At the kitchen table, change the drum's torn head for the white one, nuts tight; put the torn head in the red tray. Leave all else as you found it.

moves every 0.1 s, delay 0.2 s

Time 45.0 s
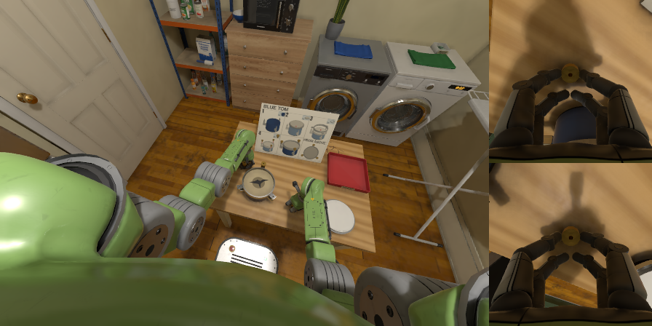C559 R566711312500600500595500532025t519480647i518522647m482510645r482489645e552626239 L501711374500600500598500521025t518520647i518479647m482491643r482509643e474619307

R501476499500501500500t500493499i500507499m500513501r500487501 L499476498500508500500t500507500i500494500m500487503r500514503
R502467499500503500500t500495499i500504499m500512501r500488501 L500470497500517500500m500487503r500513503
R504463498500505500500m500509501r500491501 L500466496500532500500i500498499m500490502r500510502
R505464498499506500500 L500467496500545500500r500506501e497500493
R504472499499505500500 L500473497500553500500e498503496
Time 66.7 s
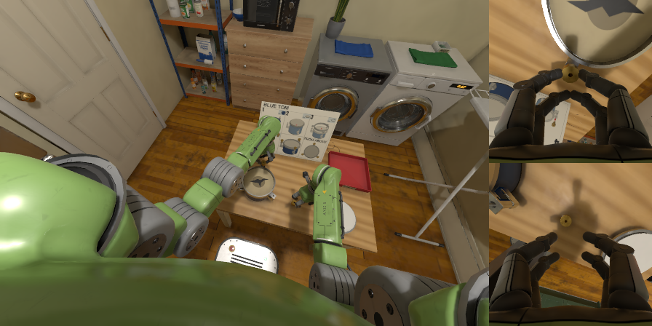C559 R569686311500600500597500522037t519473646i518527647m482526647r482473647e551617236 L524686368500600500408500461021t519518647i518481647m482494643r482506643e483609304

L493499493500444500500t500489496i500515494m500502499r500498499e495501494
L495500492500445500500t500490497i500514495m500501500r500499500e496505493
Re500502501 L496500492500445500500t500491497i500513496m500499500r500501500e496503493
L498499491500444500500i500512496
L500500491500444500500t500491497i500511496m500499500r500501500
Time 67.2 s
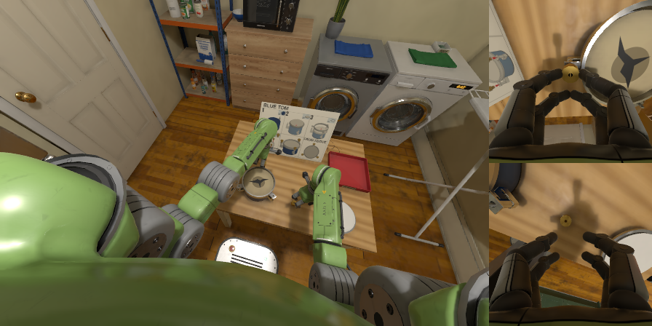C559 R569687311500600500597500522037t519473646i518527647m482526647r482473647e551617236 L521687365500600500485500401021t519519647i518481647m482493643r482507643e481610301

L502500491500445500500m500499500r500501500e499501495
L503500492500445500500i500513496m500501500r500499500e500503495
L504500493500444500500t500489496i500514495m500502499r500498499e502502497
L505500494500446500500t500488496i500515495m500503499r500497499e502501498
L505500496500453500500e503500500
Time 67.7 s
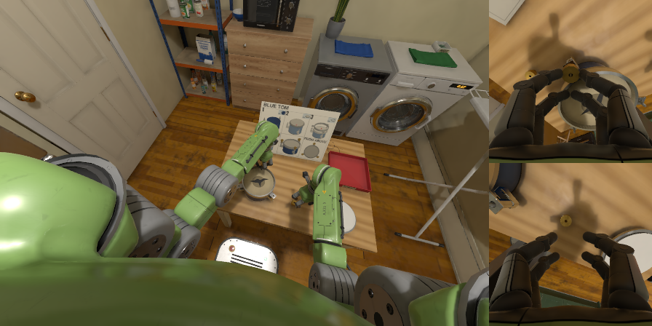C559 R569687312500600500597500522037t519473646i518527647m482526647r482473647e551617237 L523686361501600500576500435021t519519647i518482647m482493643r482508643e480609298

L504500497500463500500t500489496i500514495e503499501
L502500498500479500500i500513495m500501500r500499500e502499501
Lt500490496m500500501r500500501
L499500499500499500500i500512496
hold
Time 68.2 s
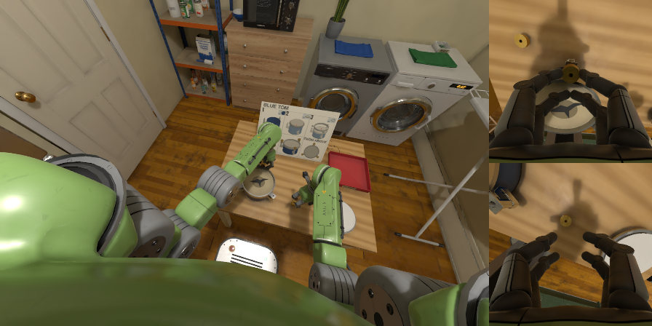C559 R569687311500600500597500522037t519473646i518527647m482526647r482473647e551617236 L525686360500600501599500484021t519519647i518482646m482493643r482507643e481609297

Lt500493498i500509498m500500499r500500499
L499499499500501500500t500498499i500503499m500500499r500500499
L498499499500503500500t500501500i500499500m500499500r500501500
L498500499500507500500t500501500m500498501r500502501
L497500500500513500500t500501500i500498500m500498501r500502501
L496500501500524500500t500502500i500498500m500497500r500503500
